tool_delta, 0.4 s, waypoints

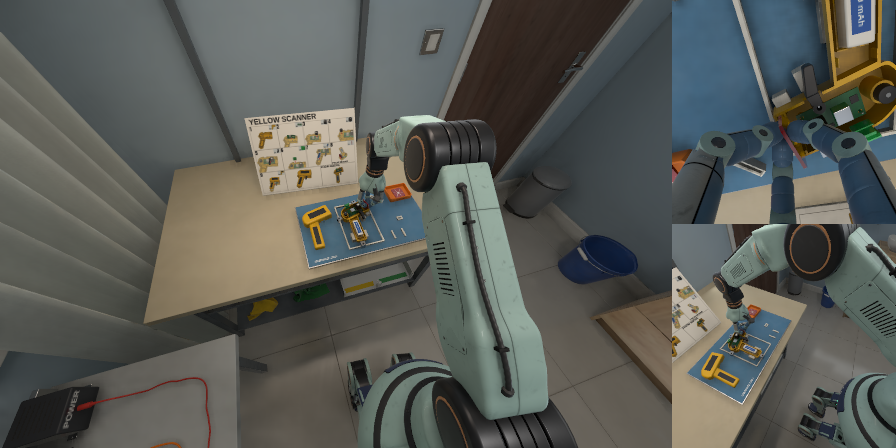R 122 654 570, -4 100 -4, -89 -2 46, 3, tips 0 -9 146, 9 6 147, -7 3 146. Base. Camera 1512, 0 81 58, 100 0 0

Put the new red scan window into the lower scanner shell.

R500500501500500500521t500491500i509504499m490507500
